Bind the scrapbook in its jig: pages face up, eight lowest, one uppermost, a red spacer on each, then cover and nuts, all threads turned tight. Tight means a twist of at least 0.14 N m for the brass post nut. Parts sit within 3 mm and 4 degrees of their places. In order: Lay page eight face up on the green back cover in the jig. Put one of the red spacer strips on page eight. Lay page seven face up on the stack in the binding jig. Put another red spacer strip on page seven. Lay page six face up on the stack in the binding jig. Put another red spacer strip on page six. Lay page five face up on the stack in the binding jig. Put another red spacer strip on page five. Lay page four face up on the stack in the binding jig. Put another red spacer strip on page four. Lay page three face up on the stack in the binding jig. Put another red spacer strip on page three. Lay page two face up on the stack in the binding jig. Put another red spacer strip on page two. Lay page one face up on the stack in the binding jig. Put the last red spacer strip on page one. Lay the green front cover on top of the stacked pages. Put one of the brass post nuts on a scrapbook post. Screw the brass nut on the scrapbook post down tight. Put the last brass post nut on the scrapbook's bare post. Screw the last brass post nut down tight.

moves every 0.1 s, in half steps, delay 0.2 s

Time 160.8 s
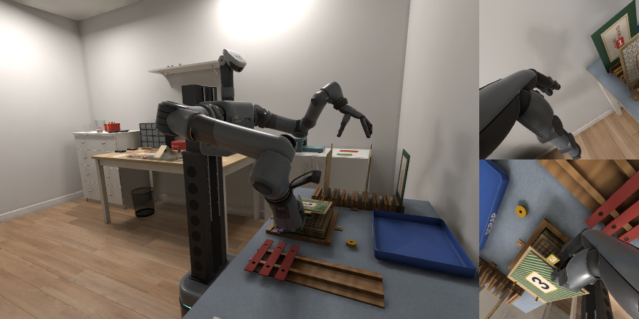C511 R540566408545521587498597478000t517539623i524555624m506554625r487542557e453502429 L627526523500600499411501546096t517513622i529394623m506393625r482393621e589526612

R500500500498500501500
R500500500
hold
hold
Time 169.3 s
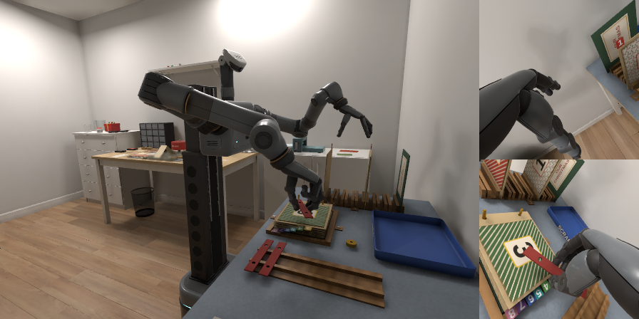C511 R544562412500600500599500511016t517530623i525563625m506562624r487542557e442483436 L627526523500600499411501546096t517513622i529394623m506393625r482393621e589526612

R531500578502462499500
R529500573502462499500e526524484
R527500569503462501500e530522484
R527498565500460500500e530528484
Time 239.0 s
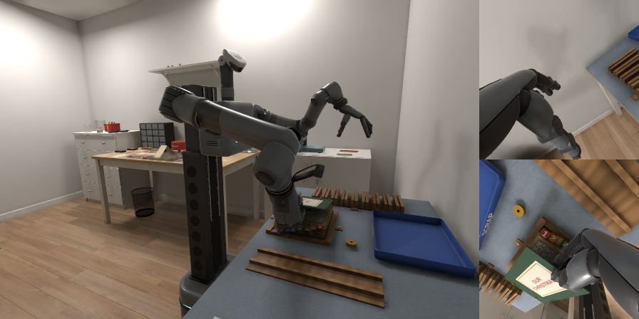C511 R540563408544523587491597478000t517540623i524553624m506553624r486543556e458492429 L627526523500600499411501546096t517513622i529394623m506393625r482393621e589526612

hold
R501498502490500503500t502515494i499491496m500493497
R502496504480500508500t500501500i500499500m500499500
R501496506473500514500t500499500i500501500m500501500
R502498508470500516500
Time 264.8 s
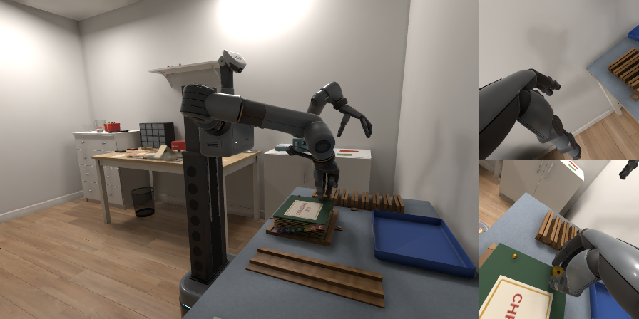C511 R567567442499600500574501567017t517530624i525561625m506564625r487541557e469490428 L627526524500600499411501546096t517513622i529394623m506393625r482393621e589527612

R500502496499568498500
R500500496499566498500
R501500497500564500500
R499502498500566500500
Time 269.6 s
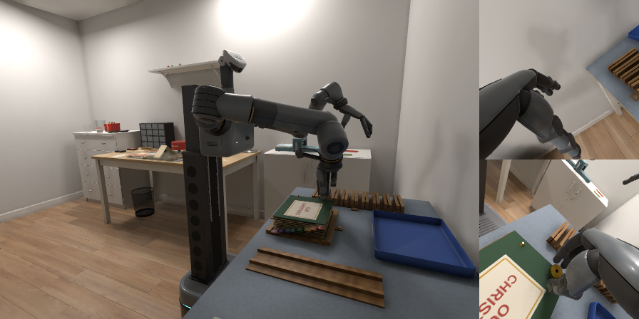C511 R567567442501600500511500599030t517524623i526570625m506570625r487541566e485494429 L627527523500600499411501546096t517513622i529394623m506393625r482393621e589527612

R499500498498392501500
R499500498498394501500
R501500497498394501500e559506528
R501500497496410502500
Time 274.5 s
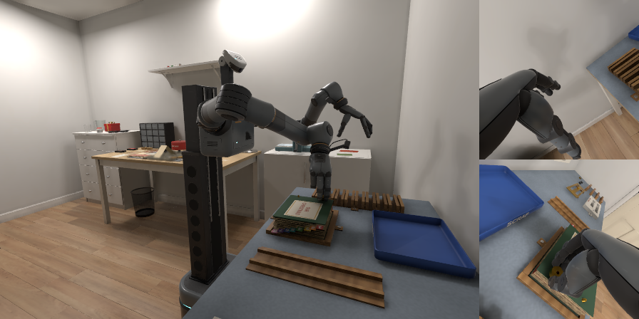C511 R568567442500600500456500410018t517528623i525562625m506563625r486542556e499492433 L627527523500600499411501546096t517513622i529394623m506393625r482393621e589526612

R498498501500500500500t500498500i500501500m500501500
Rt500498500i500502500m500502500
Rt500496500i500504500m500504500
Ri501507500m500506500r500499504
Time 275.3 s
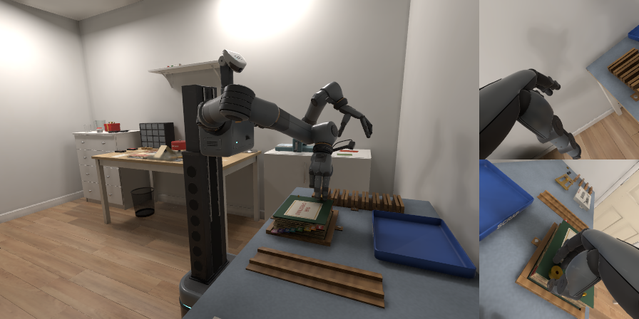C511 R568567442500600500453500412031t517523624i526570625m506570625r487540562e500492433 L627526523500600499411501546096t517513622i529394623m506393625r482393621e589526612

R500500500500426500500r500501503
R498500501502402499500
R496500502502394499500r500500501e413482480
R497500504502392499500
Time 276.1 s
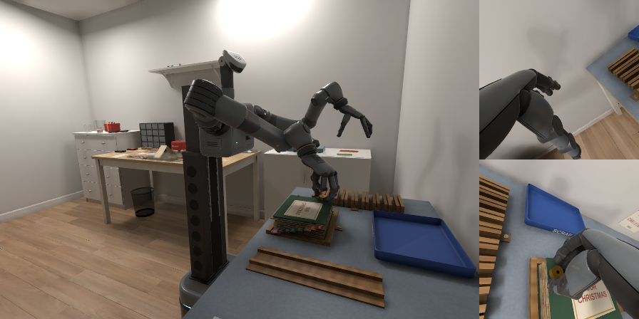C511 R568567443499600500568500427030t517524624i526570625m506570625r487540567e471489428 L627526523500600499411501546096t517513622i529394623m506393625r482393621e589527611

R497498499502408499500
R501498497502416499500
R499500498502426499500e494480505
R499498498501438497500
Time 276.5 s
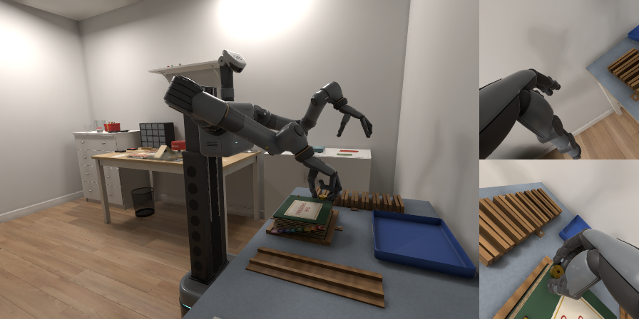C511 R567568443499600500599501487030t517524624i526570625m506570625r487540567e461486430 L627526523500600499411501546096t517513622i529394623m506393625r482393621e589526611

R501498497499442498500
R499500498500440500500
R500500500500438500500
R499498503500438500500e523524493
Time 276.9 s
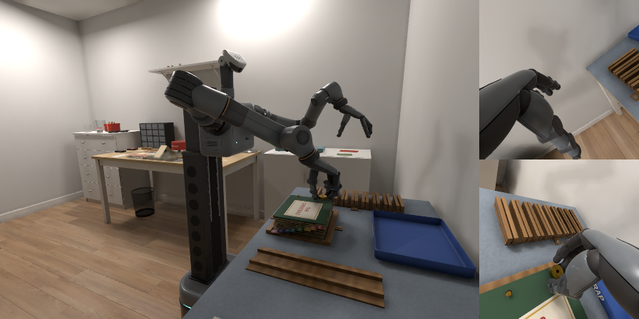C511 R567567442500600499597500526030t517524624i526570625m506570625r487540567e463483430 L627526523500600499411501546096t517513622i529394623m506393625r482393621e589526612

R499500503501434502500
R498500501501418502500
R500498500502402499500
R500500500503394501500
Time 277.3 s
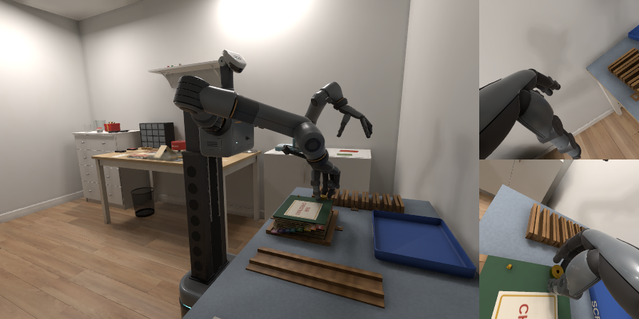C511 R567567442500600499567501574030t517524624i526570625m506570625r487540567e471488428 L627526523500600499411501546096t517513622i529394623m506393625r482393621e589527611

R500500500501394502500
R499502498498394501500
R499500498498394501500e588522522
R499500498498394501500e586510527
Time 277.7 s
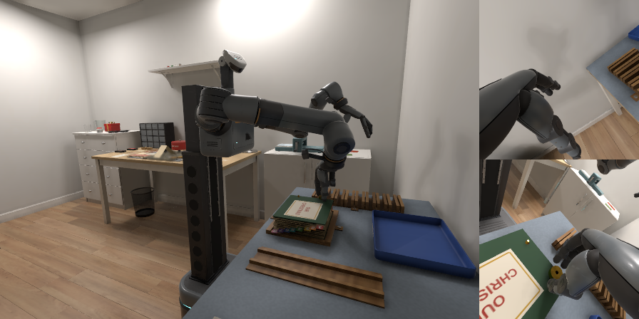C511 R567567442501600500495500600030t517524624i526570625m506570625r487540567e489496429 L627527523500600499411501546096t517513622i529394623m506393625r482393621e589527611

R501500497498392501500e579504531
R501502497496394502500
R501500497496404502500e544500524
R499500498496440502500
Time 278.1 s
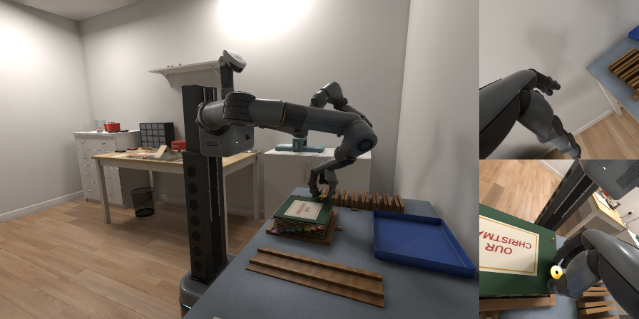C511 R568567442501600501433500574030t517524624i526570625m506570625r487540567e501497434 L627527523500600499411501546096t517513622i529394623m506393625r482393621e589526612

hold
R498500496498496501500
hold
hold
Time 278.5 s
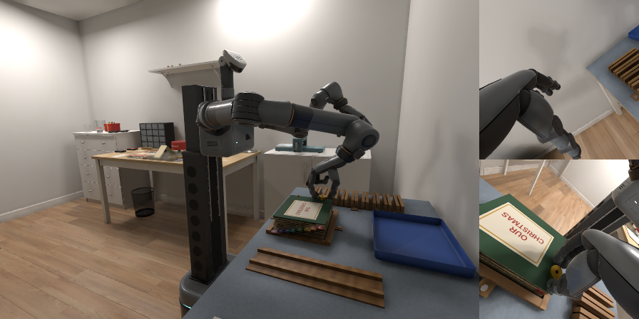C511 R567567442500600500411500545030t517524624i526570625m506570625r487540567e508497437 L627526523500600499411501546096t517513622i529394623m506393625r482393621e589526612

hold
R497500499t500503500i500497500m500497500
Rt500505500i499495500m500494500
R499502498i499495500
Rt500504500i499494500m500494500
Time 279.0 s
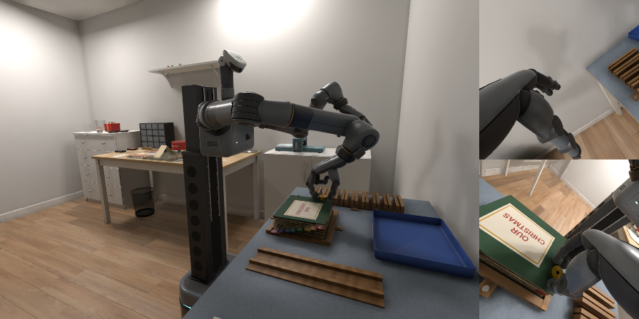C511 R567567442500600500411500545026t517526624i525568625m506568625r487540567e507497437 L627526523500600499411501546096t517513622i529394623m506393625r482393621e589526611

R500500500t500499500i499494500m500499500
Ri499494500
Rt500501500i500499500m500497499
Rt501507498i500497498m500495498r500500499
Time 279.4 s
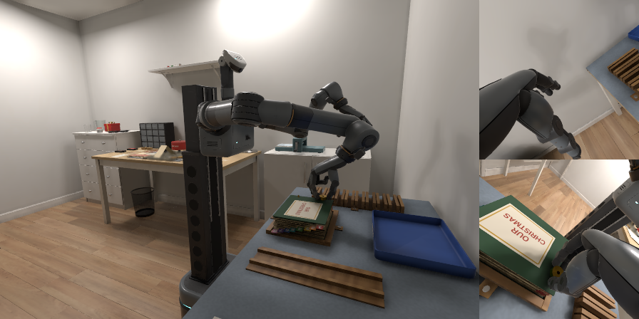C511 R567567442500600500411500545021t517527624i525562625m506565625r487540567e507497437 L627526523500600499411501546096t517513622i529394623m506393625r482393621e589526611

Rt501511498i500496498m500493498r500500497
hold
R500500500500508500500i500496499m500494498r500500497
R500500500500544500500i500495499r500500497
R498500501500582500500r500500497
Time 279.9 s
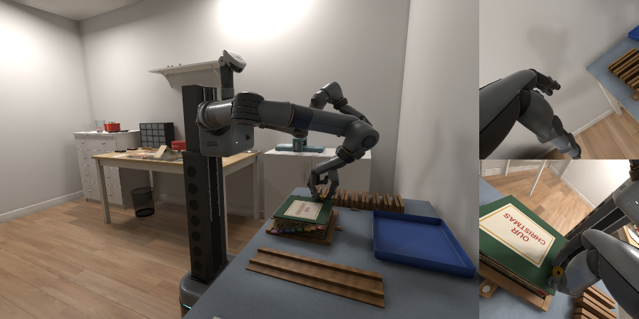C511 R567567442500600500411500546018t517529624i525561624m506564625r487540564e507497436 L627526523500600499411501546096t517513622i529394623m506393625r482393621e589526611

R498500501499602498500t501510497m500493497r500500497e449488475
R498500501500606500500t501511497i500494498r500500497
R501500502500606500500t501512497m500492497
R501500502500606500500r500501497e418478477
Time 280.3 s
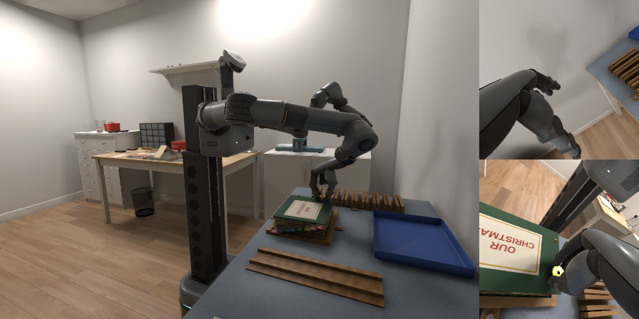C511 R567567442500600499453501588018t517529623i525561625m506564625r487540560e497496432 L627526523500600499411501546096t517513622i529394623m506393625r482393621e589527612

R500500500501606497500
R500500500499608498500
R500500500500608500500r500501499
R499500498500604500500e423462504
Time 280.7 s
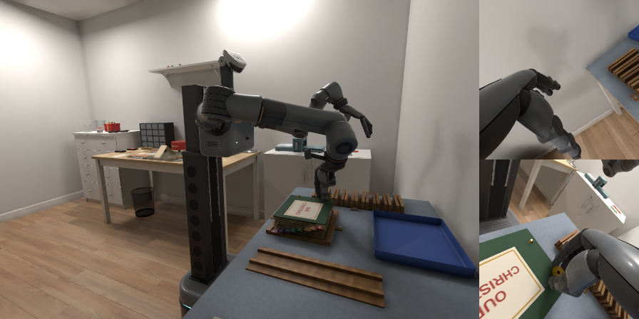C511 R567567442500600500529501596017t516529623i525561625m506564625r487541557e479491428 L627526523500600499411501546096t517513622i529394623m506393625r482393621e589527612

R499500498499590498500
R499500498499574498500
R498502496499564498500
R498502496499560498500e471486506
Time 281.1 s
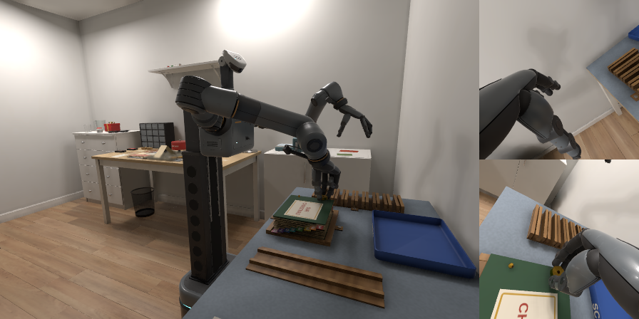C511 R567567442499600500584501554017t517530623i525562625m506564625r487542557e466485429 L627526524500600499411501546096t517513622i529394623m506393625r482393621e589527612

R499500498499560498500
R499500498498560501500
R499500498498560501500
R498500496497570499500
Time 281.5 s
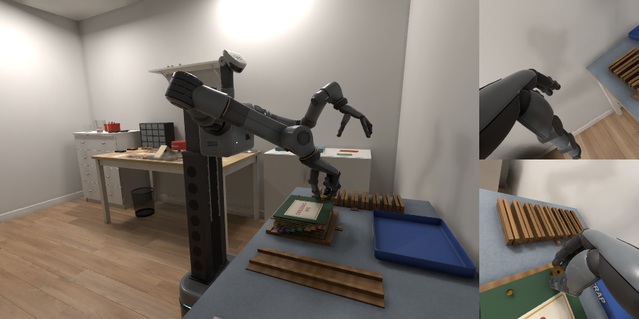C511 R568567443500600500599500512017t517530623i525562625m506564625r487542557e462484430 L627526524500600499411501546096t517513622i529394623m506393625r482393621e589526612

R498500496499582498500e516510496
R500500496497594499500
R500500496498602501500
R500500496498606501500e580508497
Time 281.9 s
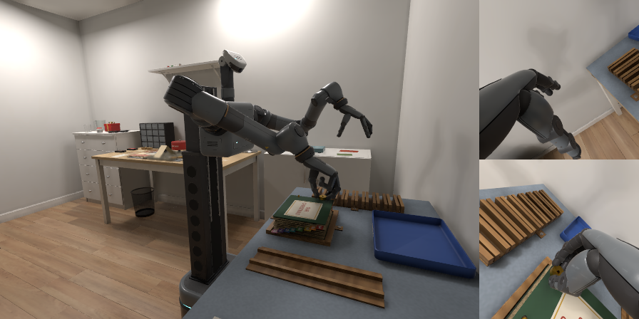C511 R568567443500600501591501458017t517530623i525562625m506564625r487542557e465486429 L627526524500600499411501546096t517513622i529394623m506393625r482393621e589526612

R499500494498606501500
R497500495498606501500
R497500495498606501500e594508517
R497500495496606502500
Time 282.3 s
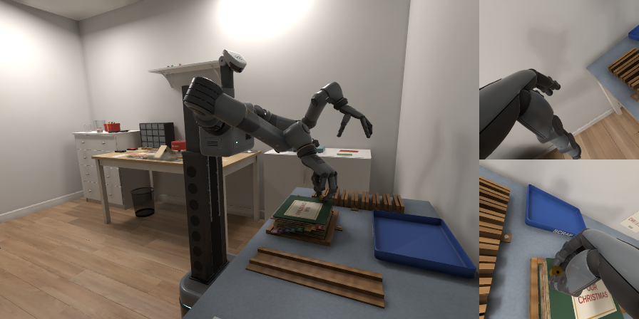C511 R568567442500600501535501406017t517529624i525561624m506563625r487542557e483489429 L627527524500600499411501546096t517513622i529394623m506393625r482393621e589526612

R496498497497606504500r500501500
R496498497499578503500t500506498i500498499m500497499e555512519
R497498499498536501500t500501500i500501500m500501500r500499500
Rt500499500i500502500r500499500
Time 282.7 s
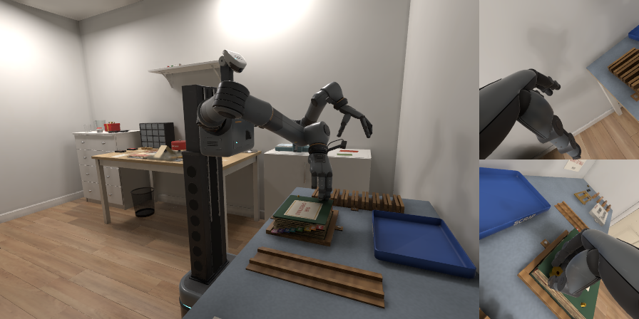C511 R568568442500600500460500408017t517528624i525561624m506563625r486543556e499491433 L627527523500600499411501546096t517513622i529394623m506393625r482393621e589526612

Rt501499500i500502500m500502500
Rt500499500i500502500m500503500
Rt500498500i500503500m500504500
Rt500497499i501507500m500506500r500499504
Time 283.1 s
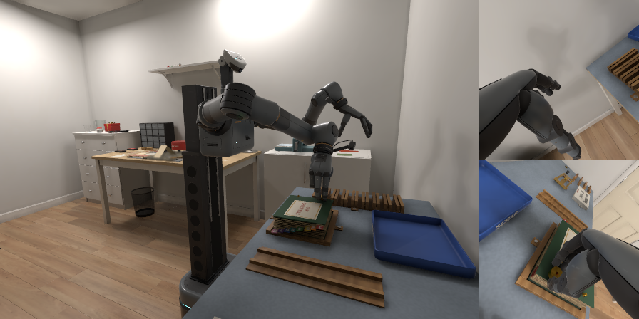C511 R568567442500600500452500412022t517525624i525563624m506564625r487542557e500491434 L627526523500600499411501546096t517513622i529394623m506393625r482393621e589526611

Rm500504500r500498506
Rt500499500r500498506
Rt500501500r500500506
R500500500502472499500
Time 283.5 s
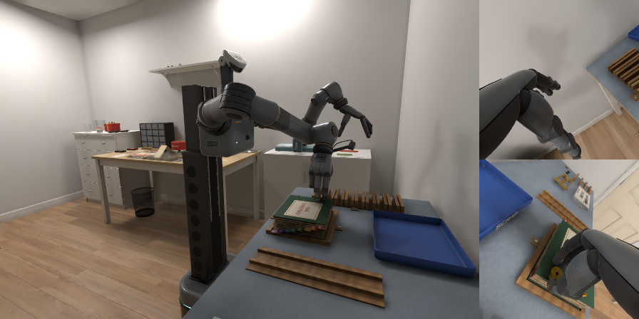C511 R568567442500600500452500412030t517523623i525569624m506569625r487541560e500491434 L627526523500600499411501546096t517513622i529394623m506393625r482393621e589526611

R500500500502430499500
R497500499500404500500r500500502e431484479
R496500502500394500500
R499500503502392499500
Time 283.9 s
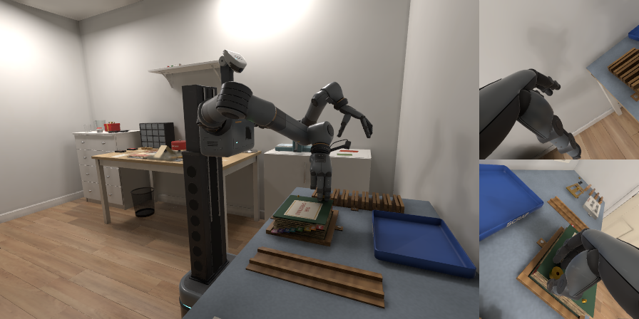C511 R568567442500600500483500401031t517523623i526570624m506570625r487541566e492490431 L627527523500600499411500546096t517513622i529394623m506393625r482393621e589527612

R499500503502392499500e401488488
R499500503502392499500
R499498503501392497500
R498500501501400497500
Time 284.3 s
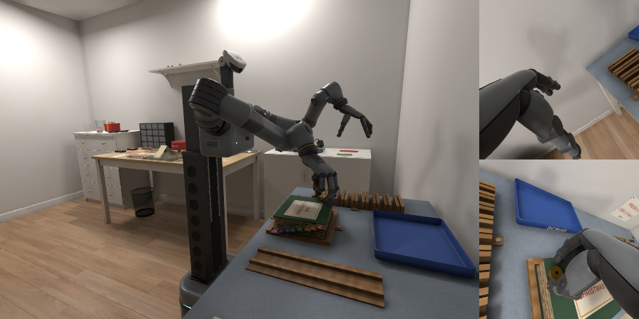C511 R568567442499600500559501419031t517523623i526570624m506570625r487540567e472487428 L627526523500600499411501546096t517513622i529394623m506393625r482393621e589526611

R497500499502408499500e454484508
R498500496502416499500
R499498498502428499500
R499500498502438499500
